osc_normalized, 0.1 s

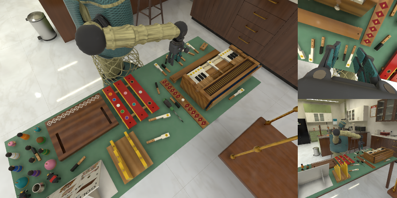R 632 -82 150, 1 1 -100, -38 -92 -1, 48. Base. Camera 873 -785 890, -27 41 -87, 85 53 -1

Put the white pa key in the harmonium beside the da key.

[-0.142, -0.022, -0.035, 0.000, -0.003, -0.007, 0.15, 0.000, 0.000, 0.000]
